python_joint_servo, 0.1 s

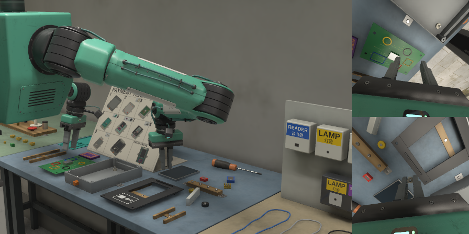R joints 63 46 -91 112 -117 78 6, 480 -197 76, 1 0 -100, -89 45 -1, 13. L joints 57 45 -90 129 68 -91 20, 329 165 103, -20 6 -98, -89 -43 15, 48. Torso joints 784. Base. Camera -654 -1344 638, 70 68 -23, 70 -72 0
right.servo_j([1.091, 0.810, -1.591, 1.960, -2.037, 1.363, 0.097])
right.gripper.move(0.013)
left.servo_j([0.988, 0.781, -1.573, 2.249, 1.181, -1.595, 0.348])
left.gripper.move(0.048)
torso.move(0.784)
base.move(0.000, 0.000, 0.000)

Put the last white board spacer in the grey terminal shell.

right.servo_j([1.062, 0.757, -1.617, 2.066, -2.101, 1.411, 0.334])
right.gripper.move(0.000)
left.servo_j([1.018, 0.927, -1.644, 2.308, 1.022, -1.454, -0.036])
